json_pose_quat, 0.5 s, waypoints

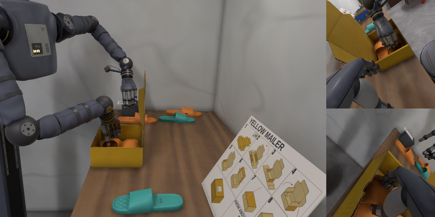R 333 136 46, 13 4 -99, -29 96 0, 44, tips 16 18 124, 21 78 125, 4 77 125, -12 80 121, -28 75 109. L 327 382 152, 0 0 -100, -42 91 0, 88, tips 16 5 125, 21 -98 125, 4 -98 125, -12 -98 122, -27 -97 106. Base. Camera 753 -928 529, -16 95 -28, 98 18 4
{"right": {"position": [0.333, 0.136, 0.046], "rotation": [0.066, -0.147, 0.987, 0.010], "gripper": 0.044, "thumb": [0.016, 0.018, 0.124], "index": [0.021, 0.078, 0.125], "middle": [0.004, 0.077, 0.125], "ring": [-0.012, 0.080, 0.121], "little": [-0.028, 0.075, 0.109]}, "left": {"position": [0.327, 0.382, 0.152], "rotation": [0.000, -0.214, 0.977, 0.001], "gripper": 0.088, "thumb": [0.016, 0.005, 0.125], "index": [0.021, -0.098, 0.125], "middle": [0.004, -0.098, 0.125], "ring": [-0.012, -0.098, 0.122], "little": [-0.027, -0.097, 0.106]}, "base": [0.000, 0.000, 0.000]}

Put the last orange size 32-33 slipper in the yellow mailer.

{"right": {"position": [0.333, 0.136, 0.036], "rotation": [0.068, -0.142, 0.987, 0.011], "gripper": 0.052, "thumb": [0.016, 0.014, 0.124], "index": [0.021, 0.081, 0.125], "middle": [0.004, 0.082, 0.125], "ring": [-0.012, 0.084, 0.121], "little": [-0.028, 0.079, 0.109]}, "left": {"position": [0.328, 0.383, 0.152], "rotation": [0.001, -0.212, 0.977, 0.000], "thumb": [0.015, 0.005, 0.125], "ring": [-0.012, -0.098, 0.121], "little": [-0.027, -0.099, 0.105]}}
